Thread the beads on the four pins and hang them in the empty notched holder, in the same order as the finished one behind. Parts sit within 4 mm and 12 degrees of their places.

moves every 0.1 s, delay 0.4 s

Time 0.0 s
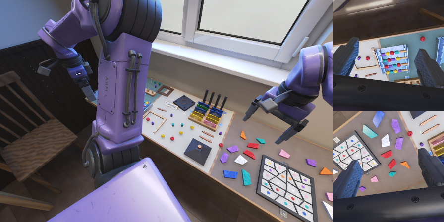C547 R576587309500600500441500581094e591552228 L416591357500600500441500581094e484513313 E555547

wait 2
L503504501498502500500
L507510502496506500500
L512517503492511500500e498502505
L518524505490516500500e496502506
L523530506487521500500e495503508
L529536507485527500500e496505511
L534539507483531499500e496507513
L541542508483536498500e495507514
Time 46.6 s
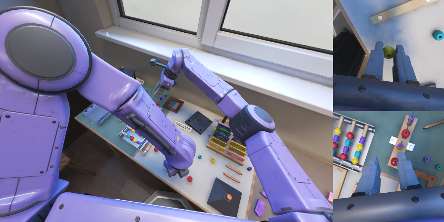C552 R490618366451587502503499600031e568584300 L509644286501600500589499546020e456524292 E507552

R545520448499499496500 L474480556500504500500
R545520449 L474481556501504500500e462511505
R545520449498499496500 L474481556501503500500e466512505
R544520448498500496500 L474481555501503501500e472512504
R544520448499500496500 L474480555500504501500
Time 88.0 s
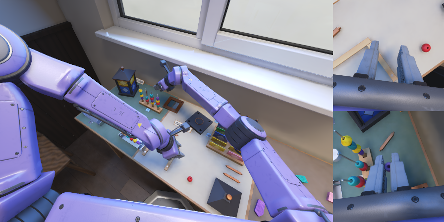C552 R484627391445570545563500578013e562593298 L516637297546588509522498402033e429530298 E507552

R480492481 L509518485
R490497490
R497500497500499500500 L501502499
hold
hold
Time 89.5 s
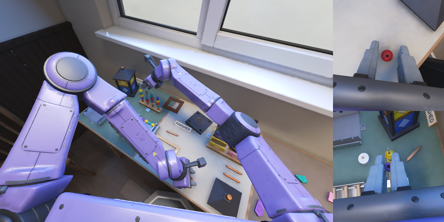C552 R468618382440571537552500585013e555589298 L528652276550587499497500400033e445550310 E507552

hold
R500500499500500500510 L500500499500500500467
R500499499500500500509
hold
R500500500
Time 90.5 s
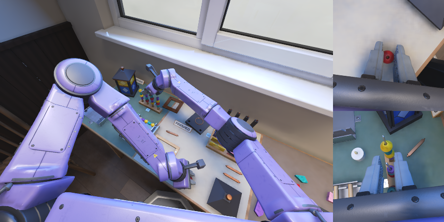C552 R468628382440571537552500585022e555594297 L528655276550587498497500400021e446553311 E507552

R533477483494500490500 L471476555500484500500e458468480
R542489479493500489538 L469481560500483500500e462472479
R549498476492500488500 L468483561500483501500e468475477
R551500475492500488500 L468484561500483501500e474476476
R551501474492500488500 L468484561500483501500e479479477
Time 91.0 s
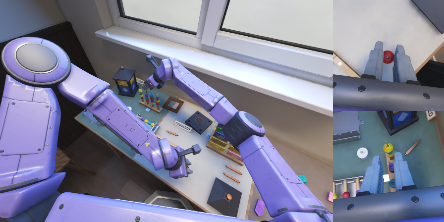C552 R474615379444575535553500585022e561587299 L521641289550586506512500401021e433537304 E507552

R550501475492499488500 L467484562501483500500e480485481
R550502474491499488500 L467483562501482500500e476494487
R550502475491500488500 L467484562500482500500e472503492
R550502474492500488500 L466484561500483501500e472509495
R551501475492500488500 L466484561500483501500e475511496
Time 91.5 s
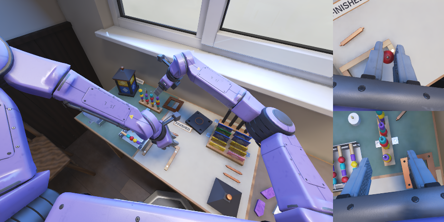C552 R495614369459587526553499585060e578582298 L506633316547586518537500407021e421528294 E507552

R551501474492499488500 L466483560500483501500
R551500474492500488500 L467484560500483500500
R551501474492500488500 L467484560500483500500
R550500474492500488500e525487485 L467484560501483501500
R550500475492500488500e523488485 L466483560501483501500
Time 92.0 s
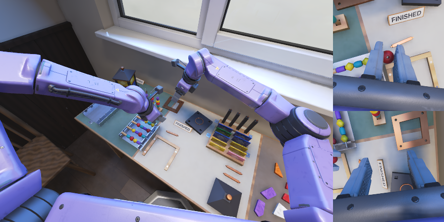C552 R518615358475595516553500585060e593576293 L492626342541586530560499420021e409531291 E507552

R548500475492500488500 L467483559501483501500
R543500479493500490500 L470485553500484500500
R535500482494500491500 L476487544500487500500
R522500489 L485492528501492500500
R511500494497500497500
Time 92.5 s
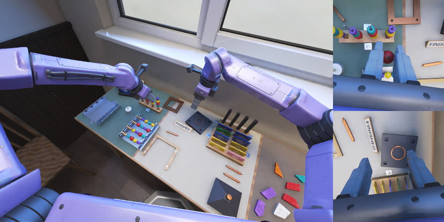C552 R539615347492600506553499585060e604571287 L476619368531587539578500437021e406535293 E507552

hold
hold
hold
hold
hold
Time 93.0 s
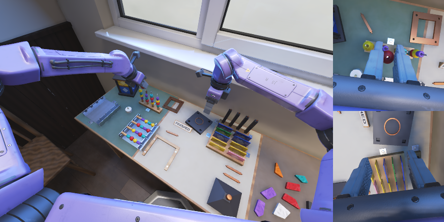C552 R549615342500600500553500585060e608568283 L470615380527586543585500447021e408537295 E507552

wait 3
L504500506
L507501511
L506505510
L503509505
L500511501500500500500
L500514500
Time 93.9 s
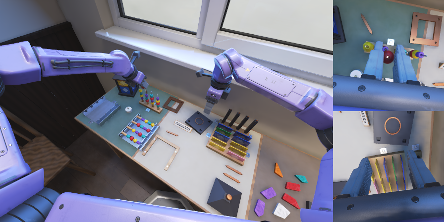C552 R549615342500600500553500585060e608568284 L471615382527586543585500447021e409537296 E507552

L500528500
L500539500500500500510
L500534500500500500509
hold
hold
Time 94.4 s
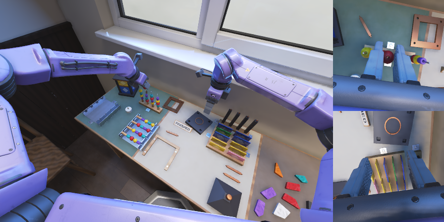C552 R549615342500600500553500585060e608568284 L472620383527587542585500447021e411539298 E507552

L500496499
L500480500
L500465500499499500500
L500463500495495499500
L500475497490490498500
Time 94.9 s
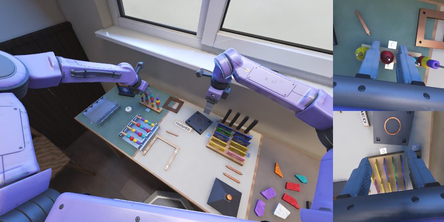C552 R549615342500600500553500585060e608568284 L472630383527587542585500447030e413542301 E507552

L501487497486486497500
L502493496484485497500
L503494496484484497500
L504495495484484497484
L505496494485484496500
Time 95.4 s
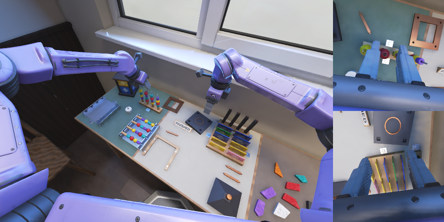C552 R549615343500600500553500585060e608568284 L472618383525590537590493456030e413539299 E507552

L505497494484485496500
L506498494484485496500
L506498494484485497500
L507499493485484497500
L507498493485484497500
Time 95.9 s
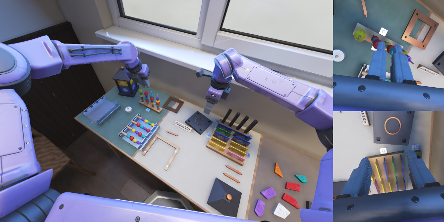C552 R549615342500600500553500585060e608568284 L473616381523595522596481479014e417539301 E507552

L507499493484484496500
L507500494484485496500
L507500494484485496500
L508501494485485497500
L508500494485484497500
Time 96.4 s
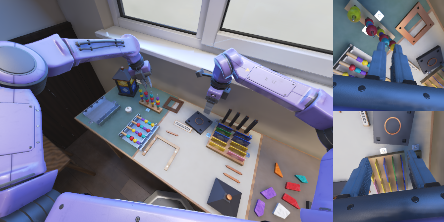C552 R549615342500600500553500585060e608568284 L476615378526597502596474511014e424542305 E507552

L508501494484484497500
L508501494484484496500
L507502494484485496500
L507503495485485496500
L507503495484485496500
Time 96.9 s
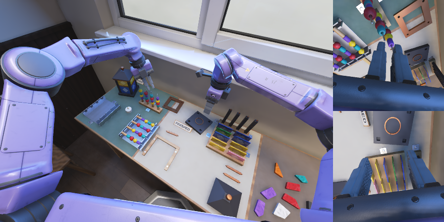C552 R549615342500600500553500585060e608568284 L480615375532594487588475540014e428546308 E507552

L507503495484484497500
L507503495484484497500
L507504496485484497500
L506504496485485496500
L506504497485485496500
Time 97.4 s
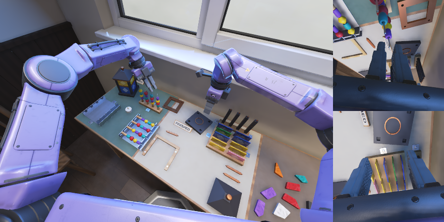C552 R549615342500600500553500585060e608568284 L483617373543586473575483564014e431552310 E507552

L505504497485486496500
L504503498489490497500
hold
L500499500499498500500
hold
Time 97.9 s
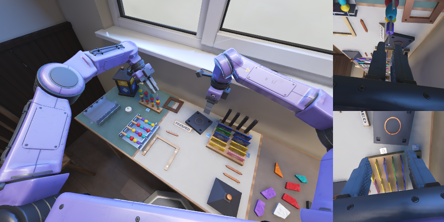C552 R549615342500600500553500585060e608568284 L486618371554577466556497582014e431558312 E507552

hold
hold
L500508500
L500515500
L500519499
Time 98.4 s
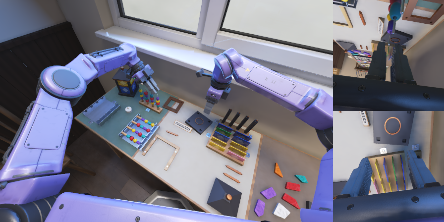C552 R549615342500600500553500585060e608568284 L486619371557574465552500585014e431559312 E507552

L500516500
L500509500
L500504500
hold
L500500499500500500486
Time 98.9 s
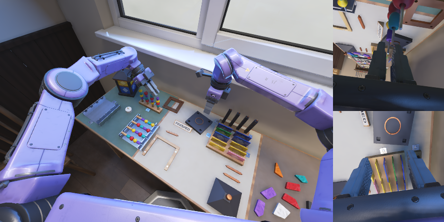C552 R549615342500600500553501585060e608568284 L486623371557574465552500585014e431561313 E507552

hold
hold
hold
L500498500
L500490500
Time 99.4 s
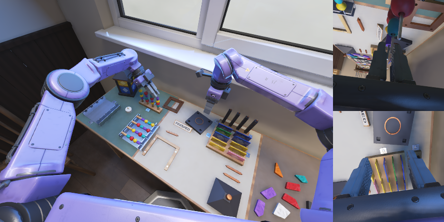C552 R549615342500600500553500585060e608568284 L486625371557574465552500585002e431562313 E507552

L500481500
L500476500
L497477499
L483478494
L467478487
L452481481
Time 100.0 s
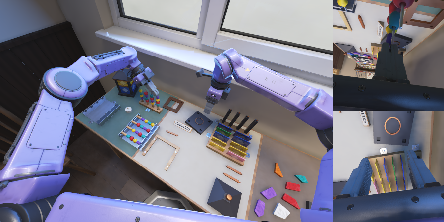C552 R549615342500600500553501585060e608568284 L486620371557574465552500585002e431560312 E507552

L445485478
L445492478502501503500
L449497481504501507500
L456501485507501512500
L461502488509500516500
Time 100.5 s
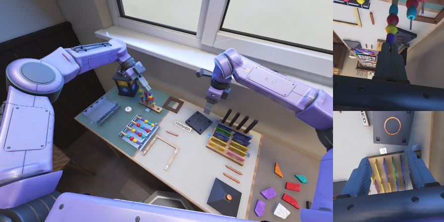C552 R549615342500600500553501585060e608568284 L475612367557575465552500585002e422552308 E507552

L464503490511500518500
L465503490512500519500
L466503491512501519500
L466504491511501519500e490480477
L466506492511500519500e492482479
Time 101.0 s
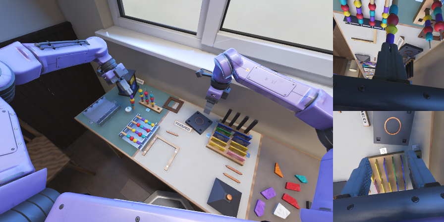C552 R549615342500600500553501585060e608568284 L453611359543586474552500585002e405541296 E507552

L467508492512500519500e494483479
L468511492512500519500e498483481
L469513492512500520500e502483483
L470517493511500520500
L472519494511500520500
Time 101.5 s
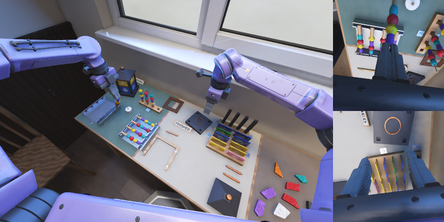C552 R549615342500600500553501585060e608568284 L438614355516598491552500585002e401532286 E507552

L474521495511500519500
L475521495512500519500
L476522495512500519500
L476522495512500519500
L477522495512500519500
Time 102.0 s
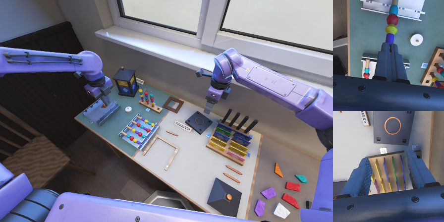C552 R549615342500600500553501585060e608568284 L425621352486599508552500585002e404525281 E507552

L477521495512500519500e549493515
L478521495512500519500e555499520
L479522495512500519500e557507524
L483524496511500517500
L488524497509500515500
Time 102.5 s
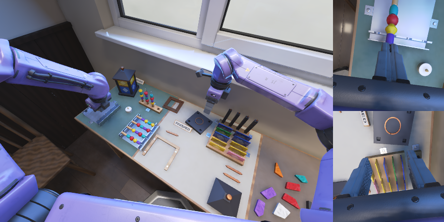C552 R549615342500600500553500585060e608568284 L415630350462589523552500585002e416520283 E507552

L493517499506500510500
hold
hold
hold
hold
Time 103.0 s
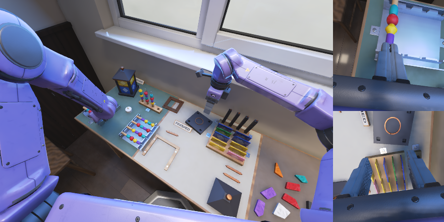C552 R549615342500600500553500585060e608568283 L407641348439571537552500585002e441525295 E507552

L500510500
L500520500
L500522500
L500516501
hold
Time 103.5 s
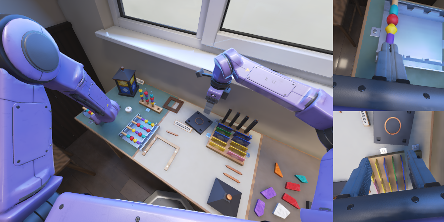C552 R549615342500600500553500585060e608568284 L407642348439570537552500585002e442526296 E507552

L500503499500501500528
hold
L500500500
hold
L500498501
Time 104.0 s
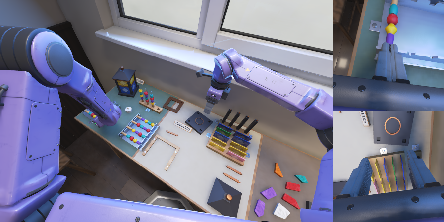C552 R549615342500600500553500585060e608568284 L407648348439570537552500585003e443531300 E507552

L498491501
L495485503
L484487509
L475496515e482502502
L472509517e480512509
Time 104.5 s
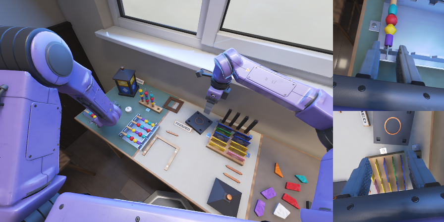C552 R549615342500600500553501585060e608568283 L407648349439570538553500585030e443530299 E507552

L475517515
L485515509
hold
L500500500501500500500
L501499499501500500486
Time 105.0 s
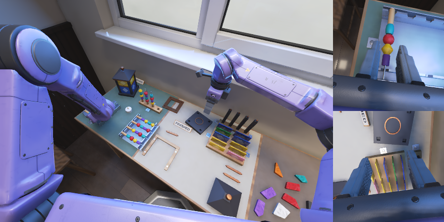C552 R549615342500600500553500585060e608568284 L399646353439570538553500585030e438530299 E507552

hold
L500500500500500500500
L500500500
hold
L502500499
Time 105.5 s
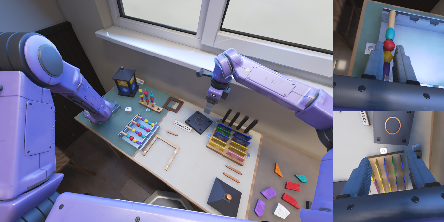C552 R549615342500600500553500585060e608568284 L396649355439569538553500585020e436534302 E507552

L504500498
L504499498
L503499498500500500510
hold
L500497500
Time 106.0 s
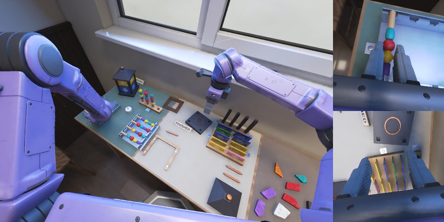C552 R549615342500600500553500585060e608568284 L396649355439569538553500585021e436534302 E507552

L501483500499500498500
L503468501498500496500
L513464503494500491500e486469473
L525471506491500486500e473476475
L535482510489500482500e461487481
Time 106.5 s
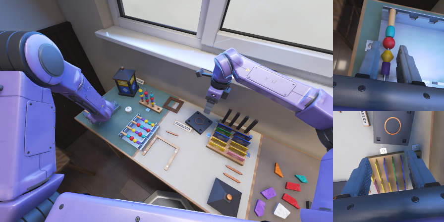C552 R549615342500600500553501585060e608568283 L397647354439570538553500585031e437532300 E507552

L539489512488500481484e457498488
L541492512487500481500e457507494
L542492511487500481500
L543492511488500480500
L543492511488500480500
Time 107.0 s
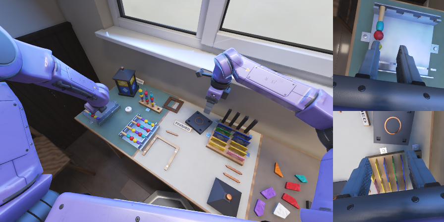C552 R549615342500600500553500585060e608568284 L408636357455584528552500585031e425523291 E507552

L542492511488500480500
L542492511488500481500
L542492511488500481500
L543491511488500481500
L543490511488500480500
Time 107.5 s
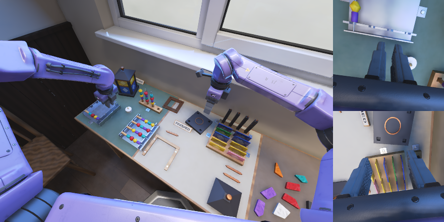C552 R549615342500600500553500585060e608568284 L426632362482598511552500585015e413530292 E507552

L543490511489500480500
L543489511489500481500
L542489510488500481500
L542488511488500481500
L542489511488500480500
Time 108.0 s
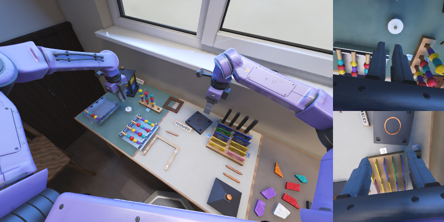C552 R549615342500600500553500585060e608568284 L445628367511599493553500585015e412540299 E507552

L543488511489500481500
L542488511488500481500
L541487511489500481500
L538489511489500482500
L526492507493499488500
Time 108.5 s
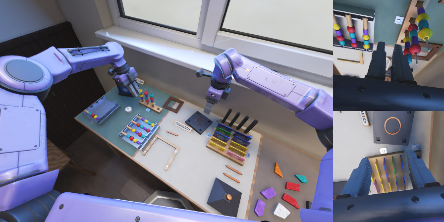C552 R549615342500600500553500585060e608568284 L462623372536590477553500585015e418549306 E507552

L513497503
hold
hold
L499500500500500500500
hold
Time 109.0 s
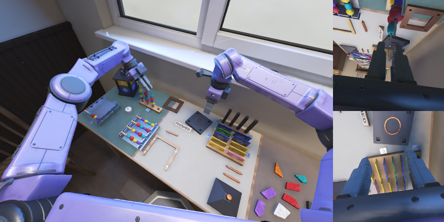C552 R549615342500600500553501585060e608568283 L478619376557575465553500585015e432566313 E507552

hold
L500507500
L500514500
L500519500
L500516501
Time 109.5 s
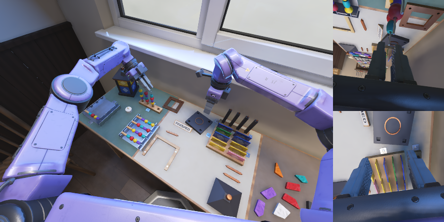C552 R549615342500600500553501585060e608568283 L478619376557574465552500585015e432567313 E507552

L500510500
hold
hold
L500500500500500500486
hold
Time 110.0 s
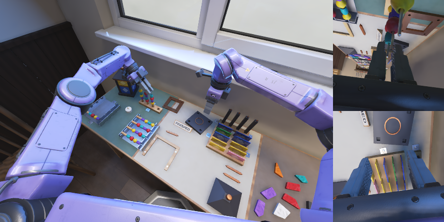C552 R549615342500600500553501585060e608568283 L478624376557574465552500585015e433570314 E507552

hold
hold
L500498500
L500490500
L500481500
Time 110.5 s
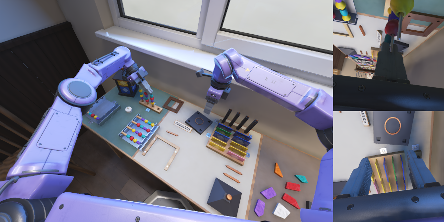C552 R549615342500600500553500585060e608568284 L478625377557574465552500585002e433570314 E507552

L500476500
L500477498500500501500
L496485492503500506500
L490492485507500512500
L484497478511500517500
L480498476513501519500
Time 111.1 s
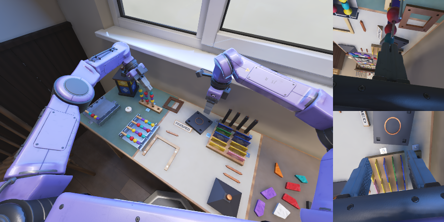C552 R549615342500600500553501585060e608568284 L478619377557574465552500585002e433568314 E507552

L478498477513501520500
L476499479512501520500e483461476
L474500482512500520500e488464476
L472500484512500520500e492467476
L469499486512500520500
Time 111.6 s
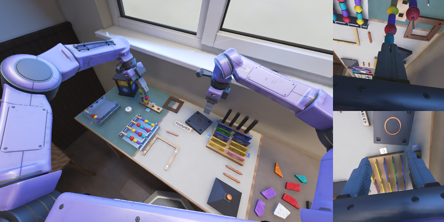C552 R549615342500600500553501585060e608568284 L472616370540588476552500585002e423549308 E507552

L468499488512500520500
L468499490512500520500
L468500491513500521500
L467499491513500521500
L467499490512500521500
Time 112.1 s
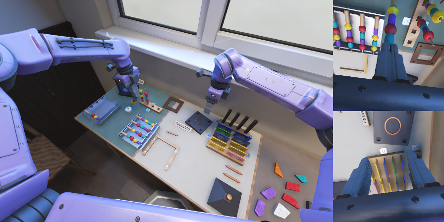C552 R549615342500600499553501585060e608568284 L460616362511599494552500585002e417533297 E507552

L467498490512500520500
L467498491512500520500
L467499492512500520500
L468501493512500520500
L468505494512500521500e539491493
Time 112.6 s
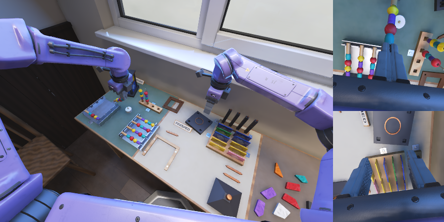C552 R549615342500600500553501585060e608568284 L444616357477596514552500585002e423519286 E507552

L469508496513500520500
L468516499511500518500
L467524501509500515500
L466537504505500510500
L465547507e516530533
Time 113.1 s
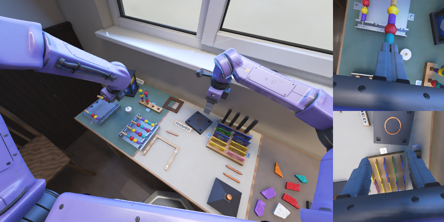C552 R549615342500600500553501585060e608568284 L431616354452583530552500585002e435514281 E507552

L470551507501500501500e506533535
L477548506e503532532
L488534503e503523522
hold
hold
